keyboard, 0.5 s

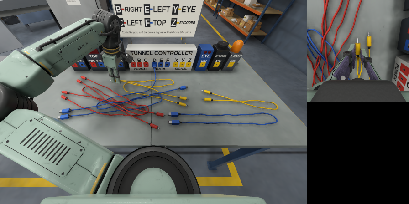R -191 374 450, -14 99 2, 10 0 99, 13. Base. Head 0 52. Camera 428, 0 78 62, 100 0 0

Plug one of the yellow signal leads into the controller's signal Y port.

> d110 r42 w18 e26 x13
